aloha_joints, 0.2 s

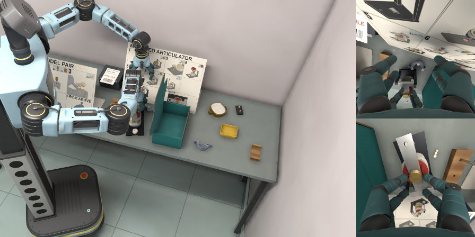R joints 81 10 -98 81 81 -74 -80, 469 36 937, 4 7 -100, -89 45 0, 29, tips 18 -22 131, 19 23 131, -19 22 131, -19 -23 131. L joints 97 38 -110 85 -83 74 34, 535 192 991, 1 -1 -100, 98 -20 1, 72, tips 19 44 131, 19 -45 131, -19 -45 131, -19 44 131. Torso joints 780. Base. Camera 264 -1050 2193, 24 59 -77, 96 -28 8
[1.698, 0.660, -1.921, 1.486, -1.447, 1.298, 0.590, 0.65, 0.019, 0.044, 0.131, 0.019, -0.045, 0.131, -0.019, -0.045, 0.131, -0.019, 0.044, 0.131, 1.410, 0.175, -1.716, 1.416, 1.422, -1.295, -1.403, 0.26, 0.018, -0.022, 0.131, 0.019, 0.023, 0.131, -0.019, 0.022, 0.131, -0.019, -0.023, 0.131, 0.780, 0.000, 0.000, 0.000]

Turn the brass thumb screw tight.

[1.697, 0.660, -1.921, 1.486, -1.448, 1.296, 0.590, 0.64, 0.019, 0.044, 0.131, 0.019, -0.044, 0.131, -0.019, -0.044, 0.131, -0.019, 0.044, 0.131, 1.412, 0.176, -1.723, 1.411, 1.481, -1.288, -1.997, 0.25, 0.018, -0.023, 0.131, 0.019, 0.022, 0.131, -0.019, 0.023, 0.131, -0.019, -0.022, 0.131, 0.781, 0.000, 0.000, 0.000]
